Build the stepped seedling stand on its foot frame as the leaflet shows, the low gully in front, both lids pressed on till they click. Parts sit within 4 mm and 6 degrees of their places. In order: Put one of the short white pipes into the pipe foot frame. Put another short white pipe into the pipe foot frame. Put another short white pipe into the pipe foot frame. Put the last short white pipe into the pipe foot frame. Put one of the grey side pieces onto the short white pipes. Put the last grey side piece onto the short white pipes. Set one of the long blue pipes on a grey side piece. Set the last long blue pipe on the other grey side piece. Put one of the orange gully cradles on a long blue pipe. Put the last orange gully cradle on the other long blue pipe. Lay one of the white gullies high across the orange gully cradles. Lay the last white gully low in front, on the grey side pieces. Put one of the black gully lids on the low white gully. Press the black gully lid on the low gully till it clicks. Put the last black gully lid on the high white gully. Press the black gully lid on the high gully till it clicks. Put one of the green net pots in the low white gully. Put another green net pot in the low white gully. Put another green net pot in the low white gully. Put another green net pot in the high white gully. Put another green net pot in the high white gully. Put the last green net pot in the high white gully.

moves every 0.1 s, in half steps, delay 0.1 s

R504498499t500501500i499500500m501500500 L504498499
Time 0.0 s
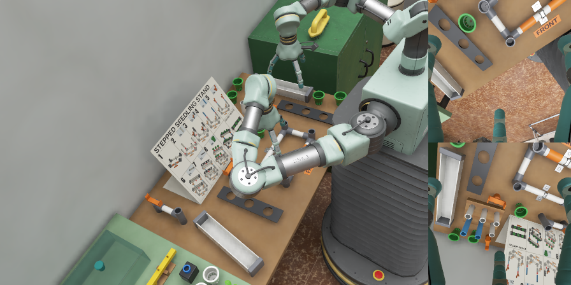C549 R521763549500600500434500425142t500418647i571541647m429541647e578713590 L493766472500600500566500575142t500582647i571459647m429459647e477730409

R496506511500496502500t500509500i492496500m508496500
R483520528498488502500t500512500i490494500m510494500
R465538550499478506500t500511500i491494500m509494500
R450552567499470506500t500508499i491495499m509495499 L502496502
R442562579500464508500t500506500i491495500m509495500
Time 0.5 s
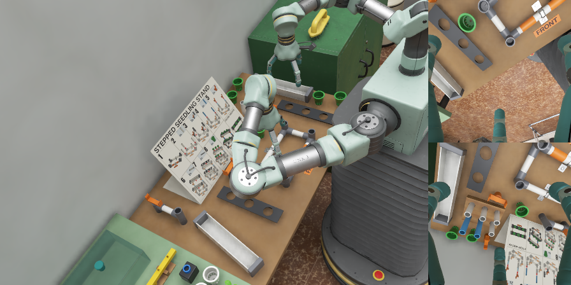C549 R519766552499600499438499421125t500429647i561535647m439535647e578715591 L493766472500600500566500575142t500582647i571459647m429459647e477730408

R436570586500462510500t500505500i491495500m509495500
R434576589500460512500t500506500i490494500m510494500
R434578589502460512500t500507500i490494500m510494500
R437578584502462512500t500508500i490494500m510494500
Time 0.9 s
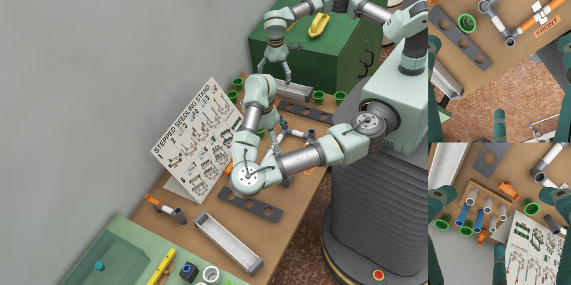C549 R508777565494600498456496410105t500436647i551530647m449530647e577722591 L493766473500600500566500575142t500582647i571459647m429459647e477730409

R442576577504466509500t500508500i490494500m510494500
R454572564504472509500t500508500i490494500m510494500
R467568547504478507500t500508500i490494500m510494500
R483550528t500508500i489494500m511494500
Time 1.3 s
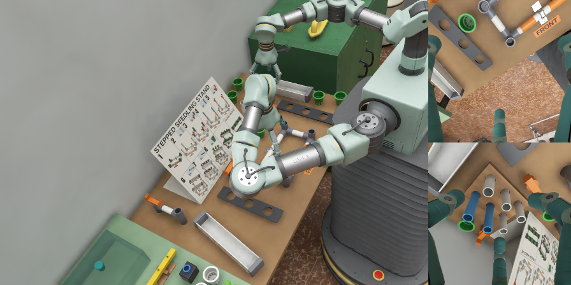C549 R497790578490599497475495403080t500446647i539523647m461523647e574730589 L493766473500600500566500576142t500582647i571459647m429459647e477730408

R494528511t500511500i489494500m511494500
R501508504t500512500i489494500m511494500
Rt500512500i495497500m505497500
Rt500512500i495497500m505497500
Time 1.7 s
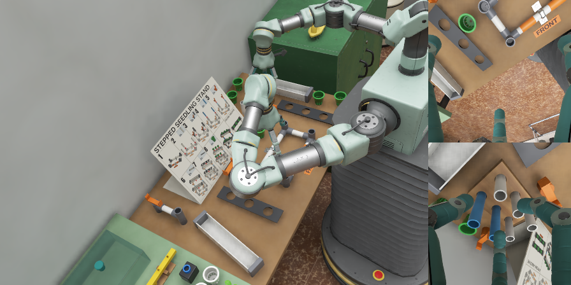C549 R495797582488599498481495402054t500458647i527516647m473516647e572734589 L493766473500600500566500576142t500582647i571459647m429459647e477730408

Rt500512500i497498500m503498500
Rt500504499i493496498m507496498
Rt500515494i479488489m521487489
R504496499t500503499i497498499m503498499
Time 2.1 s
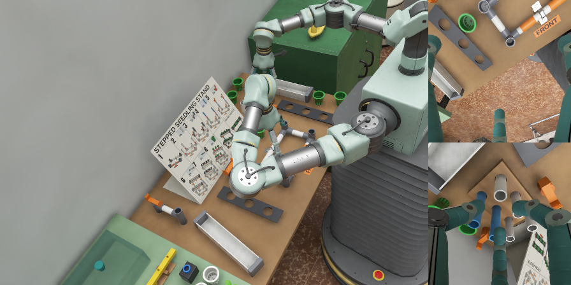C549 R495797582488599498481495402037t500471647i522513647m478513647e572734589 L493766472500600500566500576142t500582647i571459647m429459647e477730408

R506494499t500511497i490494495m510494495
Rt500495503i509505505m491505505
Rt500497503i509505504m491505504
hold
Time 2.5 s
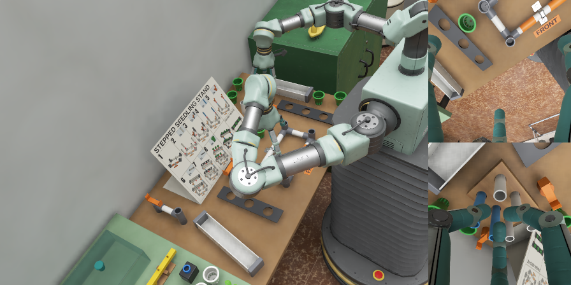C549 R495797582488599498481495402016t500479644i512507642m488507642e573734589 L493766472500600500566500576142t500582647i571459647m429459647e477730408

Rt500499501
hold
R504504501
R504534501
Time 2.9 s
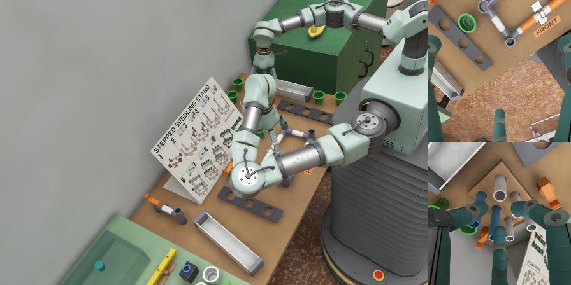C549 R495797582488599498481495402033t500475647i521512647m478512647e573734589 L493766472500600500566500575142t500582647i571459647m429459647e477730408

R506566501498498500500
R506576501
R504566499
R504548499500500500500
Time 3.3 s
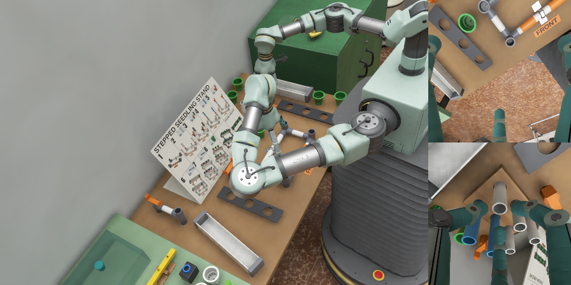C549 R495806582488599497482495402034t500475647i522512647m478512647e573739589 L493766472500600500566500576142t500582647i571459647m429459647e477730408

R504536497
R504520499
R504510499
hold
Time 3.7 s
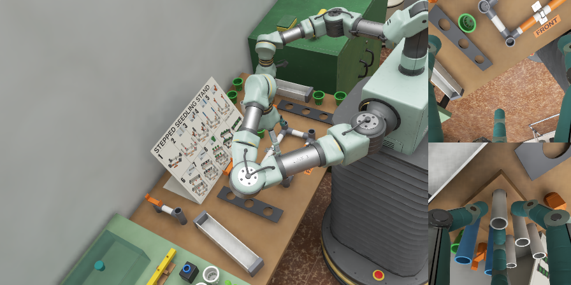C549 R495812582488599497481495402034t500475647i522512647m478512647e572744588 L493766472500600500566500575142t500582647i571459647m429459647e477730408

hold
hold
Rt500505500i496498500m504498500
Ri495497500m505497500
Rt500505500
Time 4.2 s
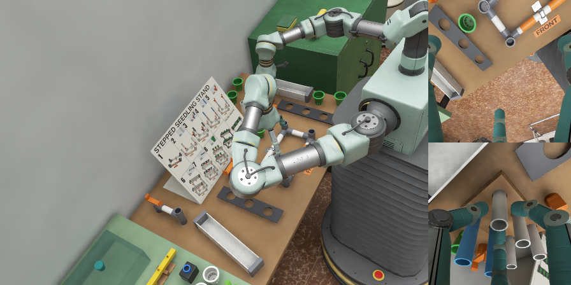C549 R495813582488599497481495402030t500477647i520512647m480512647e572744588 L493766472500600500566500576142t500582647i571459647m429459647e477730408

Rt500505500i495497500m505497500
Rt500505500i495497500m505497500
Rt500505500i495497500m505497500
Rt500501499i499499499m502499499
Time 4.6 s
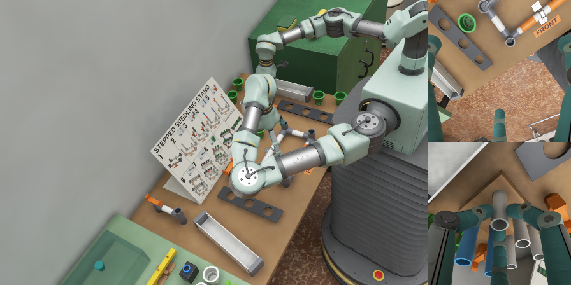C549 R495813582488599497481495402019t500482647i515509647m484509647e572744588 L493766472500600500566500576142t500582647i571459647m429459647e477730408

Rt500506497i492496496m508495496
Rt500511494i486492491m515492491
Rt500515493i481489489m519489489
R502492500i482490489
